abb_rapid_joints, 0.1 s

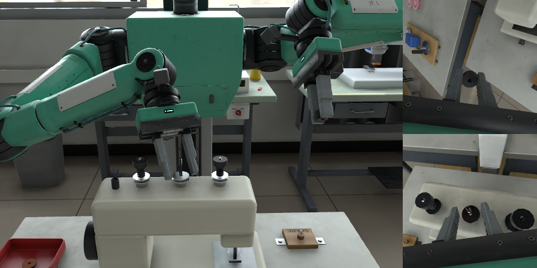R joints 71 24 -64 116 -139 91 57, 608 -7 259, 67 24 -71, 34 -94 0, 38. L joints 119 57 -101 124 72 -76 167, 587 242 354, 67 -1 -74, -74 -13 -66, 23. Torso joints 576. Base. Camera 1195 15 576, -92 2 -39, 3 100 0
T_ROB_R: MoveAbsJ [70.9,24.0,-63.7,116.4,-139.3,91.5,57.5], vmax, fine, tool0;
T_ROB_R: g_MoveTo 37.5;
T_ROB_L: MoveAbsJ [119.1,56.9,-100.8,124.1,71.8,-75.7,167.4], vmax, fine, tool0;
T_ROB_L: g_MoveTo 23.3;
Set_torso [575.8];
Set_base [0.0,0.0,0.0];

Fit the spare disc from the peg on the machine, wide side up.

T_ROB_R: MoveAbsJ [71.0,24.0,-63.6,116.4,-139.1,91.6,57.4], vmax, fine, tool0;
T_ROB_L: g_MoveTo 12.3;
Set_base [-0.1,0.1,0.0];
